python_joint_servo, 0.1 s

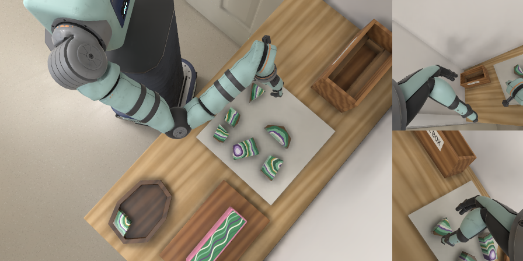R joints 46 20 -36 92 67 -127 109, 506 -98 91, -22 7 -97, 92 -31 -23, 63, tips 12 2 105, 18 77 105, 3 77 105. L joints 132 45 -86 87 128 -100 101, 478 15 499, 0 0 -100, -100 0 0, 81, tips 13 10 103, 18 -89 104, 3 -90 105. Torso joints 324. Base. Camera 356 -422 1041, -4 14 -99, 98 21 -1
right.servo_j([0.802, 0.354, -0.621, 1.612, 1.165, -2.224, 1.902])
right.gripper.move(0.063)
right.move_thumb(0.012, 0.002, 0.105)
right.move_index(0.018, 0.077, 0.105)
right.move_middle(0.003, 0.077, 0.105)
left.servo_j([2.299, 0.786, -1.502, 1.512, 2.234, -1.746, 1.757])
left.gripper.move(0.081)
left.move_thumb(0.013, 0.010, 0.103)
left.move_index(0.018, -0.089, 0.104)
left.move_middle(0.003, -0.090, 0.105)
torso.move(0.324)
base.move(0.000, 0.000, 0.000)

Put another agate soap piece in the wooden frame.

right.servo_j([0.747, 0.312, -0.690, 1.677, 0.968, -2.308, 2.140])
right.move_middle(0.003, 0.078, 0.105)
